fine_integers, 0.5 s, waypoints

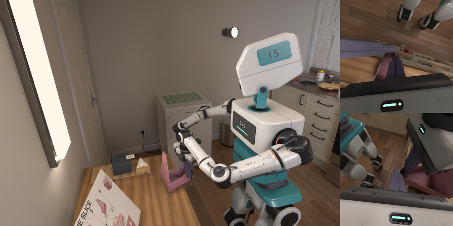R 356 -158 62, -10 70 -71, 99 14 1, 0. L 392 -125 44, -3 -2 -100, -44 90 0, 1. Base. Camera 659 836 846, -18 -91 -38, -98 21 -6
35621,-15814,6207,-16152,-18723,-6692,0,39200,-12481,4426,6949,-30280,152,110,0,0,0

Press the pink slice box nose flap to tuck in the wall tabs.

35886,-15798,6198,-16148,-18710,-6737,43,39140,-12504,4360,6946,-30283,154,31,1,1,1
